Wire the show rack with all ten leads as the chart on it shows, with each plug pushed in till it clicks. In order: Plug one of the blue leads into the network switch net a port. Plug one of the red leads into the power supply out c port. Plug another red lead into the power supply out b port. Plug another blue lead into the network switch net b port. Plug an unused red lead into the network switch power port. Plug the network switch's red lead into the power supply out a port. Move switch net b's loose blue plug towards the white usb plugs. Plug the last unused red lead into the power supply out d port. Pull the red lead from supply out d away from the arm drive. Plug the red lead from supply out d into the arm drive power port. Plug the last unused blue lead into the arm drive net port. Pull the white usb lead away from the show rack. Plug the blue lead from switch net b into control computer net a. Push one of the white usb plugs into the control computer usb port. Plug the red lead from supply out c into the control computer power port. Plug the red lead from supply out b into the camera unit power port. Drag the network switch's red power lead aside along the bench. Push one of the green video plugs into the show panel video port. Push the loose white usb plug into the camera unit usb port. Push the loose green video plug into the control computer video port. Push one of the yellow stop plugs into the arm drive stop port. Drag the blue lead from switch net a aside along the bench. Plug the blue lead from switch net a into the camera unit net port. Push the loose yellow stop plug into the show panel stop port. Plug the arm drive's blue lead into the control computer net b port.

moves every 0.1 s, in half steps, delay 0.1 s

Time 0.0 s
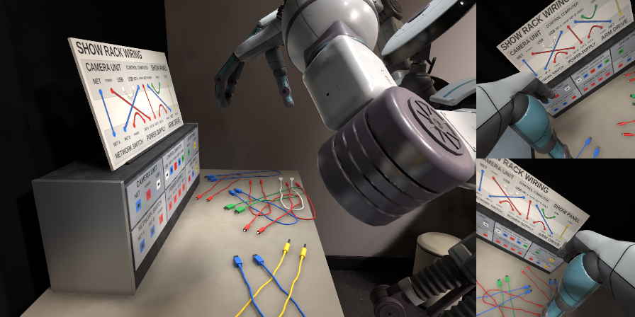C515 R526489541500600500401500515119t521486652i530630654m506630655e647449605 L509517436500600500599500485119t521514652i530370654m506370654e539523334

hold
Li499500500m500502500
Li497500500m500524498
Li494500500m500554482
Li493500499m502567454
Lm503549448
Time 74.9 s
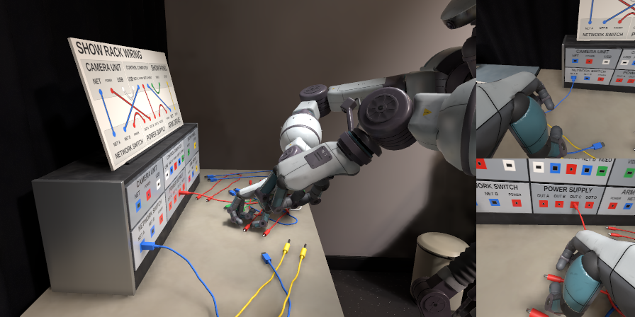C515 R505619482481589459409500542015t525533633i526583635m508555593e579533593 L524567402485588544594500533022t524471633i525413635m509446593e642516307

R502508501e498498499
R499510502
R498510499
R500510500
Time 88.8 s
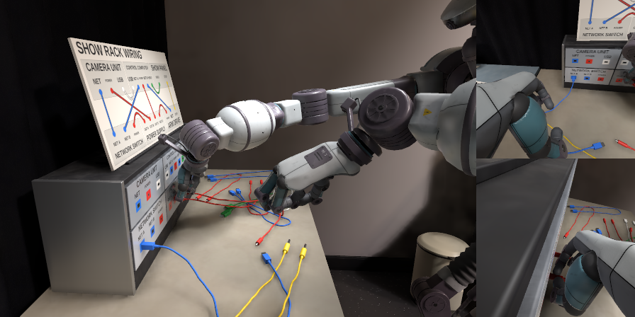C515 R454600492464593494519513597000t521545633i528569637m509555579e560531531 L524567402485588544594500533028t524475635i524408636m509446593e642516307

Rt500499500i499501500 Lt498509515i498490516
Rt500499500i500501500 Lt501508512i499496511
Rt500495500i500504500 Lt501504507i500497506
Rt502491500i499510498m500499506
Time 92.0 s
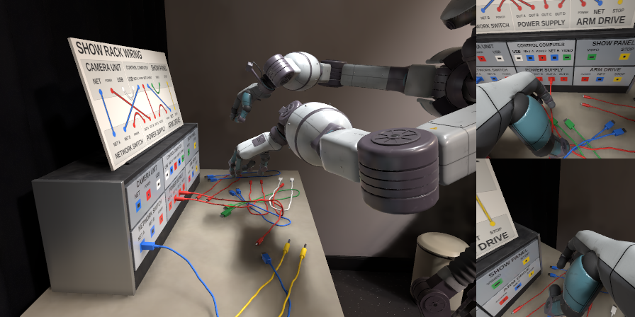C515 R497547560454588489475499597021t524529634i525587635m509554592e603505622 L507584511489589545597499524047t521488654i522396655m509446593e563539376

R544450583e575488550 L482554603502508501500e478532592
R537458570e564490538 L483556599502506501500e484532592
R527470552 L485552593500504503500e489528588
R518478535 L486542578500504503500e493524576
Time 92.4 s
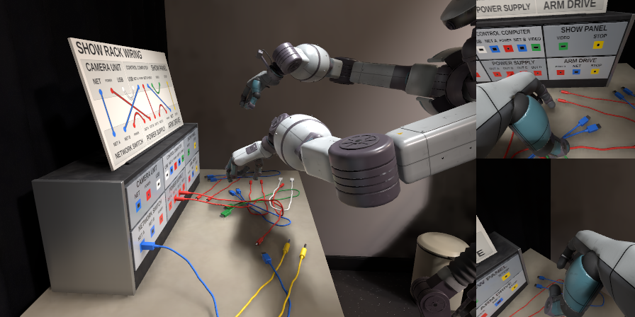C515 R506537577454588488475500597021t524529634i525587635m509554592e619502633 L504595533492589546598499519047t521488654i522396655m509446593e558546397

R509488520 L490534558e496518556
L491524537502502501500
R500498500 L495510519
L498504506
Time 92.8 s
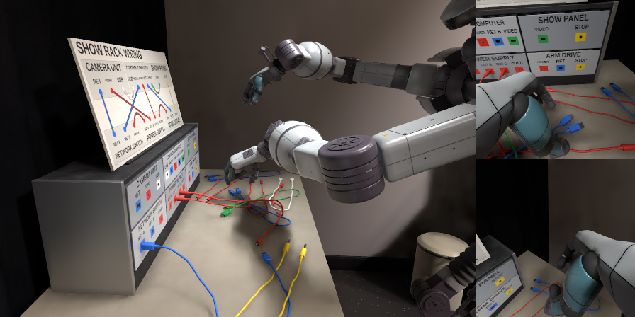C515 R508535580455588488475500597021t524529634i525587635m509554592e624502635 L502602545492589546599500516047t521488654i522396655m509446593e556550411

hold
hold
L501502506501500498500
L502504514501498496500
L506508525503496492500
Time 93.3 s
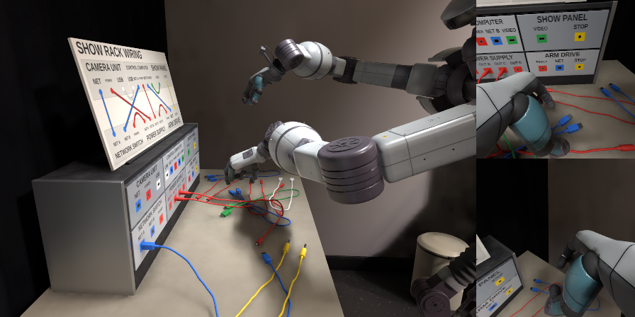C515 R508535580455588488475500597021t524529634i525587635m509554592e624502635 L502602546493588547599499517047t521488654i522396655m509446593e557550413

L508510535505494491500
L509514540504492488500e500508541
L509512543504494488500
L509512543503498490500
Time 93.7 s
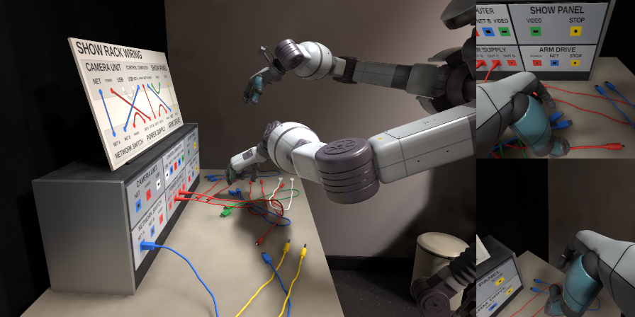C515 R508535580455588488475500597021t524529634i525587635m509554592e624502635 L503604553497587549598492521047t521488654i522396655m509446593e557552419

L509516543502500488500
L505524532502500491500
L502532514502500494500e505512517
L493528489e503508492
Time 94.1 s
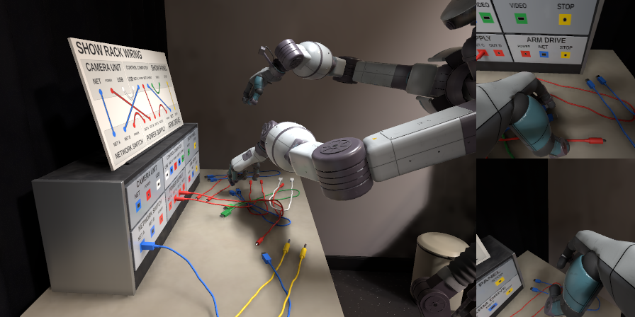C515 R508535580455588488475500597021t524529634i525587635m509554592e624502635 L505609562504586550596483521047t521488654i522396655m509446593e558555428

L482514471e501502476
L476506463e500500472
L473500466e498498473
L477500474e498496480
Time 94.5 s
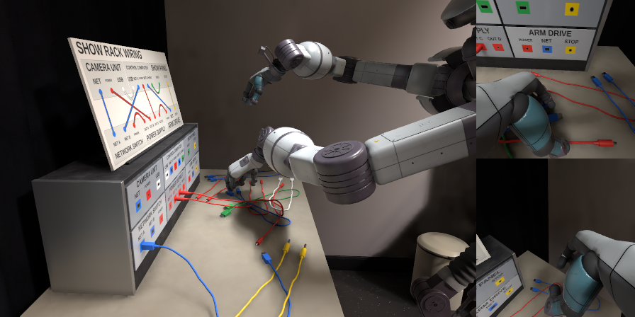C515 R508535580455588488475500597021t524529634i525587635m509554592e624502635 L502612556504586551596483521047t521488654i522396655m509446593e558556422

L484500485
L491500493
hold
hold
